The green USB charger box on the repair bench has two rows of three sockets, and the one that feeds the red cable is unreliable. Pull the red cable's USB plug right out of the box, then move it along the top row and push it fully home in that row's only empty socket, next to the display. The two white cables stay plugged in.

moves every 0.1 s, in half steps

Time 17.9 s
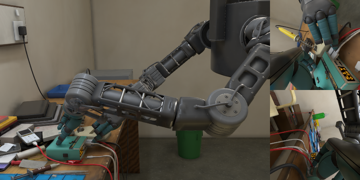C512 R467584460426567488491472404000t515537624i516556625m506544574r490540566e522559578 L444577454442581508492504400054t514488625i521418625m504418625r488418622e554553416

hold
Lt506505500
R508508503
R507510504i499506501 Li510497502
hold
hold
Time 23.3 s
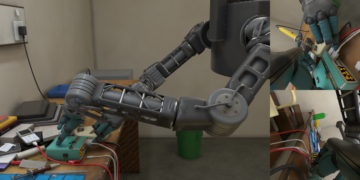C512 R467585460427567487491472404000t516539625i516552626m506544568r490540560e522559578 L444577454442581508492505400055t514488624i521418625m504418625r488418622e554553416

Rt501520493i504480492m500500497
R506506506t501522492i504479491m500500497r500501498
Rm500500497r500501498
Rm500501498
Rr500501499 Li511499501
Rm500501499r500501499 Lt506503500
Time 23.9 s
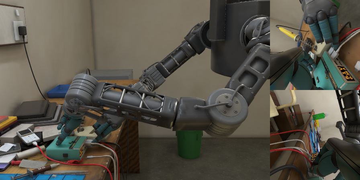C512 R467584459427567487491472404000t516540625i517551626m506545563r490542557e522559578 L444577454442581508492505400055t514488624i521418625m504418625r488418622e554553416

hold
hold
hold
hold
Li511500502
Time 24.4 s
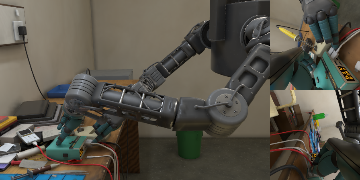C512 R467584459427567487491472404000t516540625i517551626m506545563r490543556e522559578 L444577454442581509492505400055t514488624i521418625m504418625r488418622e554553417

hold
hold
Li511499501
hold
hold
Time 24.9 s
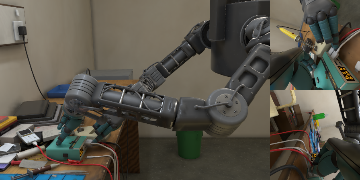C512 R467584459427567487491472404000t516540625i517551626m506545563r490543556e522559578 L444577454442581509491506401055t514488624i521418626m504418625r488418622e554553417

hold
Lt506502501
Li511499500
Lt506501501
hold
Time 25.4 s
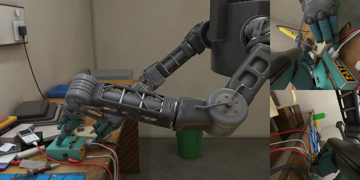C512 R467584459427567487491472404000t516540625i517551626m506545563r490543556e522559578 L444577454442581509492505400055t514488624i521418625m504418625r488418622e554553416

hold
R507506507t501523490i504478490
R513506506i504477489 Li511500501
R518506505t501524490 Lt506502500
R526506504t501524490i504477489e499500502
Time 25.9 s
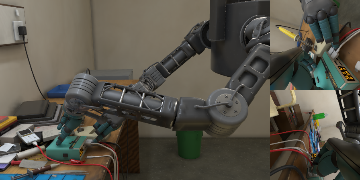C512 R467584460426567488491472404000t516540625i517551625m506545563r490543556e523559578 L444577454442581508492504400055t515488625i521418625m504418625r488418622e554553416

R531504503t501521491i503479490
R538504500t501523490i504477489
R543506499 Lt505501500
R546506498
R544504497 Li509500502
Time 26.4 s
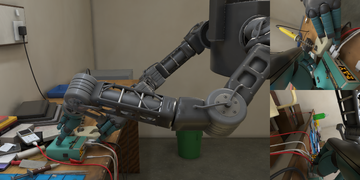C512 R471584459426567488491472404000t516540625i517551625m506545563r490543556e523560578 L443577454443581509492505400055t515489624i522418625m504418625r488418622e554553416

hold
R511504505t501517493i503484493
Rt501511496i502489496 Lt505500501
hold
hold
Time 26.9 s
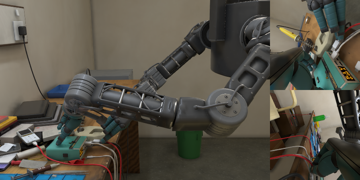C512 R473584459427567488491472404000t516540625i517550625m506545563r490543556e524560578 L444577454443581509492505401055t515488624i521418626m504418625r488418622e554553417

R511506505t500512496
R514508504 Lt505500500i509500500
hold
hold
hold
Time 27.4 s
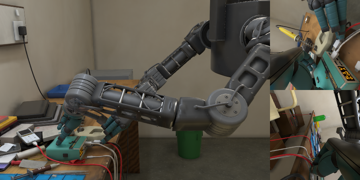C512 R473585459426567488491472404000t516540625i517550625m506545563r490543556e524561578 L444577454442581508492505400055t514488624i521418625m504418625r488418622e554553416

hold
hold
hold
hold
hold
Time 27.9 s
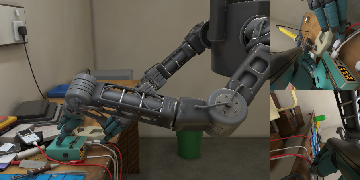C512 R473585459427567488491472404000t516540625i517550625m506545563r490543556e524561578 L444577454442581508492505400055t514488624i521418625m504418625r488418622e554553416

hold
Li509501502
hold
hold
Lt505499500i509501501
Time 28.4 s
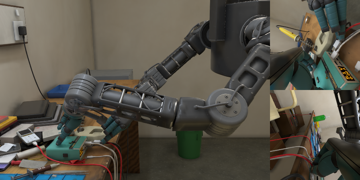C512 R473585459427567488491472404000t516540625i517550625m506545563r490543556e524561578 L444577454443581509492505400055t514488624i521418626m504418625r488418622e554553416

L519574503
hold
hold
hold
hold
hold
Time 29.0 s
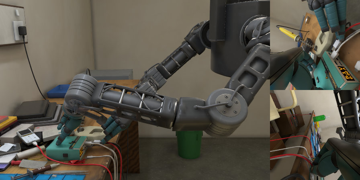C512 R473585459426567488491472404000t516540625i517550625m506545563r490543556e524561578 L444577454443581509492505400055t514488624i521418626m504418625r488418622e554553417

R513504506500500500500
R514500504499502502500t500511497i501491497 Lt506499501i509502501
R513496501497504501500t500510497
R513492494496504502500i501492497m500500501
R514492490493504503500t500509497m500499501r500500501 Li508502501
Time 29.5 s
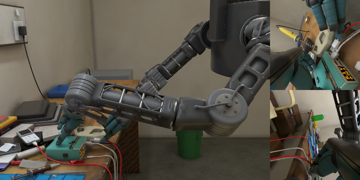C512 R474582457425565488489470405000t515540625i517551625m506545563r490543556e525562577 L444577454442581509492505400055t514488625i521418626m504418625r488418622e554553416

R512498484493506503500m500499502
R509502478493508503500t500510497r500499502
R506504475492508505500m500500502
R505508477492508505500
R503512483492508505500t500509498r500500501
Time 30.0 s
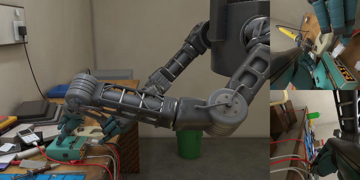C512 R473582451422561489484463408000t515540625i517550625m506544566r490542558e529564570 L444577454442581509492505400055t514488625i521418626m504418625r488418622e554553416

R503516488492506505500m500500501 Lt506499500
R502518497492506505500 Li509503500
R501516503
R503514507496502502500
R503510507497502501500 Li509503501
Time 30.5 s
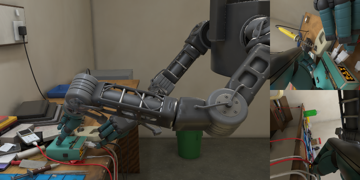C512 R470585449419558489482458411000t515541625i517551625m506544566r490542559e532567566 L444577454442581508492504400055t514488624i521418625m504418625r488418622e554553416

hold
hold
hold
hold
Li509504502
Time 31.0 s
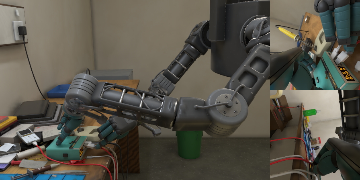C512 R470585450419558489482457411000t515541625i517551625m506544566r490542559e532567566 L444577454442581508492504400055t514488624i521418625m504418625r488418622e554553416

R511506505500502500500i501492497r500500501
R511506505501510498500m500500501e495490490
R511508502500518496500i501493498e491482477
R509506501500520496500r500499501e491482473 Lt507498500i510503501
R509506501500518496500t500507498e497488475
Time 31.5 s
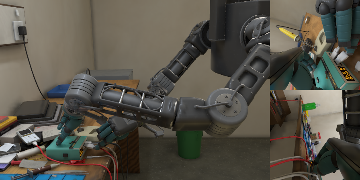C512 R470585449420559498471458414000t515541625i517552626m506544567r490541560e531565562 L444577454443581509491505400055t514488624i521418626m504418625r488418622e554553417

R508504503500514496500e496488481 Lt507497500
R508506505499508497500e494490487
R510506506501504498500e496494495
R510506506e498496499
Li510504501
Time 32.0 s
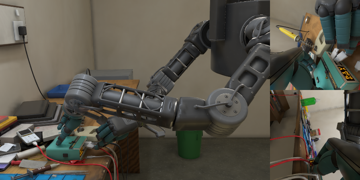C512 R470585449420560503466458416000t515541625i517552626m506544567r490541560e530563560 L444577454443581509491505400055t514488624i521418625m504418625r488418622e554553417

hold
hold
hold
R508506505e490490501
R507506504e485486502
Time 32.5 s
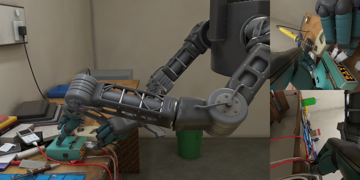C512 R469585449420560502466458416000t515541625i517552626m506544567r490541560e530562560 L444577454443581509491505400055t514488624i521418625m504418625r488418622e554553417

R506506506e485484502 Lt507497501
R507506507e487486501
R507506507e489486502 Li510505501
Re492492502
Rt500508497i501492497
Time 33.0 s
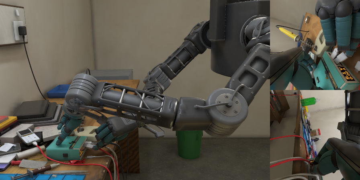C512 R469585449420561502466458416000t515541625i517552626m506544567r490541560e527559560 L444577454442581509492505400055t514488625i521418626m504418625r488418622e554553417

R507506507i502491497
Rt501509497i502490497r500501499
Rt501510497i502489496m500500499r500501498
Rt500511497m500500498
Rr500500498 Lt507497500i509505500
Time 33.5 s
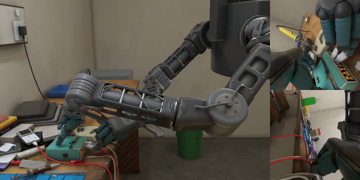C512 R469586449420561502466458416000t515540625i517551625m506544566r490542559e526559560 L444577454442581509492505400055t514488625i521418626m504418625r488418622e554553416

Rm500500498
hold
Lt507497500
Rr500501500
hold
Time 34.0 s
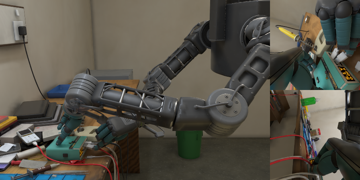C512 R469586450420561502465458416000t515540625i517551625m506544565r490542557e526559560 L444577454442581508492504400055t514488624i521418625m504418625r488418622e554553416

hold
hold
Lt507496500
hold
hold
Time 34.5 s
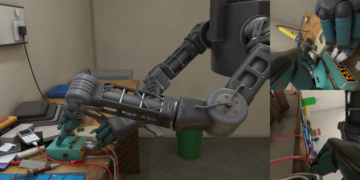C512 R469586449420561502465458416000t515540625i517551625m506544565r490543558e526559560 L444577454442581508492504400055t514488624i521418625m504418625r488418622e554553416

R507504504e496492500 Li510505502
Re489486498
R505504503
R504504505e488488500
Re493490500
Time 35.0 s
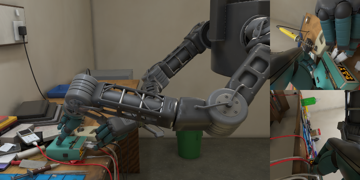C512 R469585449420561502466458416000t515540625i517551625m506544565r490543558e525556560 L444577454442581509491505401055t514488624i521418626m504418625r488418622e554553417

hold
hold
Li509505500
hold
hold
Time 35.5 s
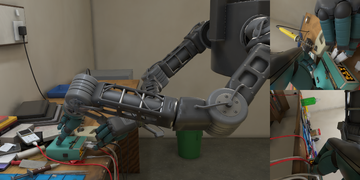C512 R469585449421561502466458416000t515540625i517551625m506544565r490543558e524556560 L444577454442581509492505400055t514488624i521418625m504418625r488418622e554553417

hold
R508504505
R511504505
R514504504
R514502504
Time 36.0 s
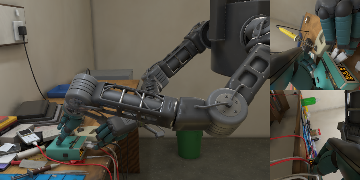C512 R469585449420561503465458416000t515540625i517551625m506544565r490543558e524556560 L444577454442581509492505400055t514488624i521418625m504418625r488418622e554553417

Rt500510497i501491497 Lt507496500
R510504504t500508498i501493498m500500501r500499501
R507506504m500500502r500499502
hold
R508504505m500500502
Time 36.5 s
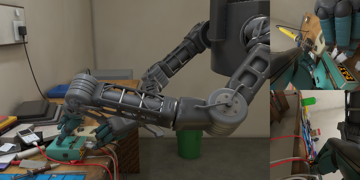C512 R469585449420561502466458416000t515541626i517552626m506544566r490542559e524556559 L444577454442581509492505400055t514488624i521418625m504418625r488418622e554553417

Rr500500501
hold
hold
hold
hold
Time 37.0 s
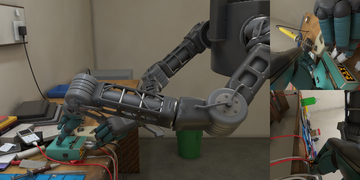C512 R469585449420561502466458416000t515541626i517552626m506544567r490542560e524556559 L444577454442581509492505400055t514488624i521418625m504418625r488418622e554553417

hold
Li509506501
hold
R511506505500498500500
R508506505500496500500
R507506507499492497500
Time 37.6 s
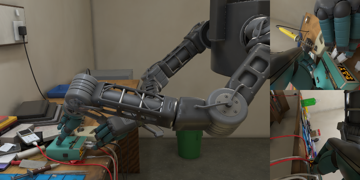C512 R469585449420560501467458415000t515541626i517552626m506544567r490542560e524556560 L444577454442581509492505400055t514488624i521418625m504418625r488418622e554553417

R507504507499490497500 Lt508496500
R506504509500490496500
R504504509499492494500t500508497i501491497
R504504509499492494500t500509497
R502504511499492494500t500510497i501490497
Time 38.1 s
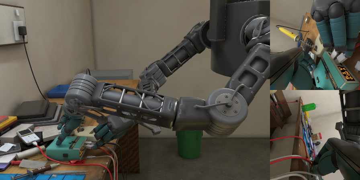C512 R468585449423563493473458413000t515540625i517552626m506544567r490542560e522555564 L444577454442581509492505400055t514488624i521418625m504418625r488418622e554553417

R502504511500494496500i502489496m500500499r500500499
Rt501511496m500500498r500500498
R502504508501500498500
Rm500500498
Rr500501499
Li509507501
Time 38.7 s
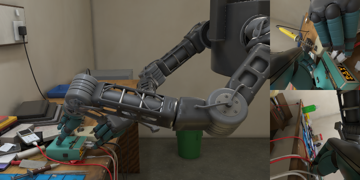C512 R468584449424564492474458413000t516540625i518551626m506544565r490542558e521554566 L444577454442581509492505400055t514488624i521418625m504418625r488418622e554553417

R506508509500496500500
R508508510500490500500t500512497
R509508513494486501500
R508506510496486500500
R506506509508486495500e479474510 Lt508496501
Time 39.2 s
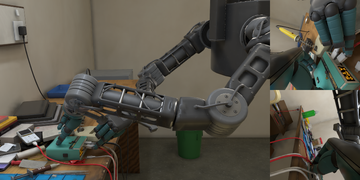C512 R469585450425564483482456412000t516541626i518552626m506544565r490543558e521554570 L444577454442581509491505400055t514488624i521419626m504418625r488418622e554553417

R504504505513488494500
R506504506502490494500
R506506509492494495500 Lt508495500
R504506509499498497500 Li509506500
R503506507508500498500 Lt507495500
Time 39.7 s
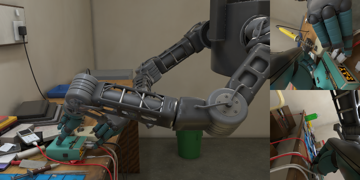C512 R468585450428567481486459410000t516541626i518552626m506544565r490543558e518551572 L444577454442581509492505400055t515488625i521419625m504418625r488418622e554553417

R503504507504500498500
R502504508497500498500 Li509506501
Lt507495500i509506501
R503506507
hold
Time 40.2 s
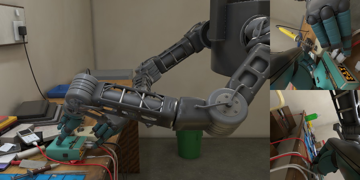C512 R468584450429567480486459410000t516541626i518552626m506544565r490543558e517550572 L444577454442581508492505400055t515488625i521418625m504418625r488418622e554553417

hold
R504506509497502501500
R502504511494504501500
R501504510503508499500
R499504509511510498500 Lt507495499
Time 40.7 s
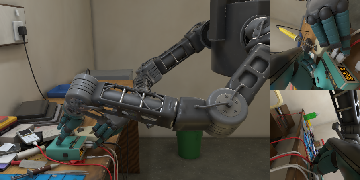C512 R468584451428567482483458411000t516541626i518552626m506544565r490543558e518552572 L444577454442581508492505400055t514488625i521418625m504418625r488418622e554553417

R497502508504510500500
R495506511493510503500
R495508511494510501500
R494506510503508499500
Lt507496500i509506501
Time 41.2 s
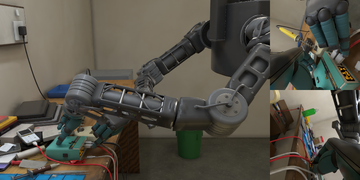C512 R467584451427567486478458412000t516541626i518552626m506544565r490543558e519553570 L444577454442581509492505400054t515487624i521418625m504418625r488418622e554553417

R493506512504504500500
hold
Lt507497501
hold
hold
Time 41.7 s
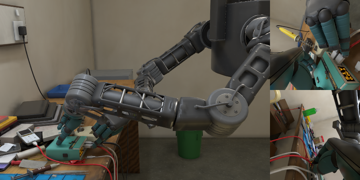C512 R467584451427567486478459412000t516541626i518552626m506544565r490543558e519552570 L444577454442581509492505400054t515487624i521418626m504418625r488418622e554553417

R493504515494504501500
R492504516492502502500 Lt507498500
R490504515504502500500
R490504512517504499500e484472488
R488504511506504502500 Li509506500
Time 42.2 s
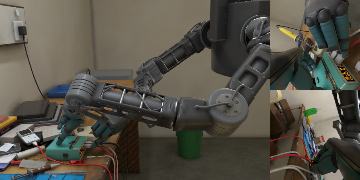C512 R467584451427568488478461411000t516541626i518552626m506544565r490543558e518551569 L444577454442581509492505400054t515487624i521418626m504418625r488418622e554553417

R488504516491504504500
R488506516497504501500 Lt507499500
R487506513513504499500
R485504512512504500500
R486506515499504502500
